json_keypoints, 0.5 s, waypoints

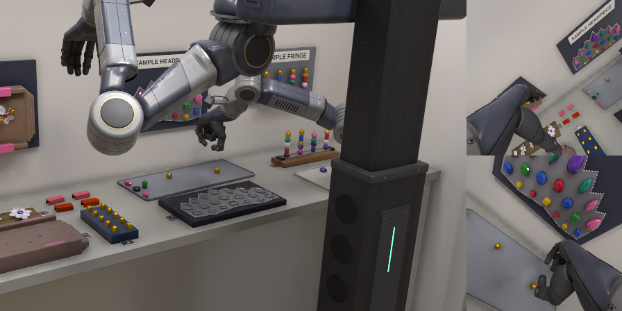R 474 16 893, 5 0 -100, 99 10 5, 13, tips 17 27 106, 17 67 108, 7 43 74, -10 40 66, -22 39 59. L 355 402 1148, 0 0 -100, -100 0 0, 96, tips 15 12 123, 21 -106 124, 4 -106 125, -13 -107 122, -28 -104 102. Base. Camera -941 947 1434, 77 -55 -31, -57 -82 6
{"right": {"points": [468.1, 16.3, 1013.3, 457.6, 14.5, 892.7, 490.5, 17.9, 894.3], "thumb": [17.1, 26.9, 106.3], "index": [17.3, 66.7, 107.8], "middle": [6.5, 43.1, 73.9], "ring": [-9.9, 40.3, 66.3], "little": [-21.6, 39.5, 59.2]}, "left": {"points": [355.0, 402.3, 1268.4, 296.6, 402.0, 1148.6, 412.6, 402.0, 1148.2], "thumb": [15.0, 12.0, 123.1], "index": [21.1, -105.6, 124.2], "middle": [4.0, -106.2, 125.3], "ring": [-12.6, -106.9, 121.5], "little": [-28.2, -104.4, 102.2]}, "base": [0.0, 0.0, 0.000]}

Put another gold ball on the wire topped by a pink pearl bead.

{"right": {"points": [481.2, 126.0, 975.6, 472.4, 119.9, 854.9, 499.3, 139.2, 856.5], "thumb": [16.7, 27.3, 106.3], "index": [17.4, 66.9, 107.7], "middle": [6.6, 43.1, 74.0], "ring": [-9.9, 40.4, 66.4], "little": [-21.4, 39.5, 59.2]}, "left": {"points": [354.9, 402.2, 1268.7, 296.6, 402.1, 1148.8, 412.6, 402.1, 1148.5]}}
